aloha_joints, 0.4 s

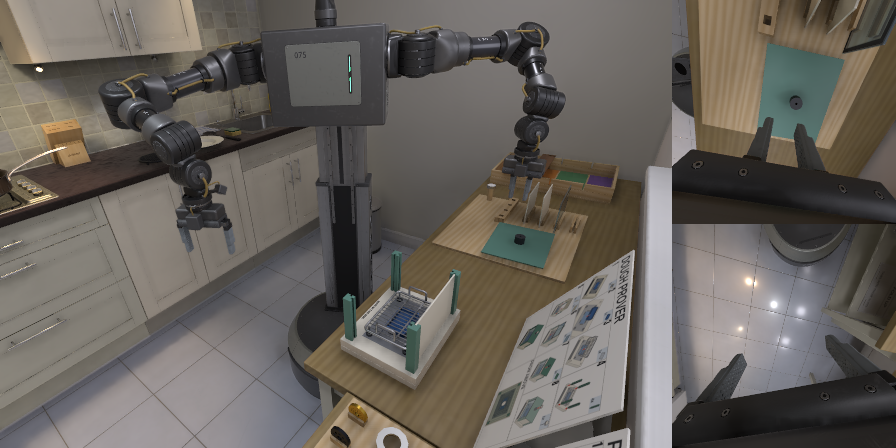R joints 81 36 -102 101 -74 -11 154, 490 -258 937, 0 0 -100, 0 100 0, 110. L joints 84 122 -124 119 -53 -15 54, 77 599 927, 0 0 -100, 46 89 0, 30. Torso joints 864. Base. Camera 1212 241 1413, -86 -19 -47, -18 98 -6
[1.458, 2.132, -2.156, 2.079, -0.931, -0.256, 0.937, 0.27, 1.409, 0.624, -1.784, 1.757, -1.291, -0.184, 2.692, 1.00, 0.864, 0.000, 0.000, 0.000]

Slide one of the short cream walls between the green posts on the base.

[1.440, 2.305, -2.198, 1.852, -0.847, -0.100, 0.566, 0.27, 1.399, 0.621, -1.788, 1.745, -1.282, -0.191, 2.683, 1.00, 0.869, 0.000, 0.000, 0.000]
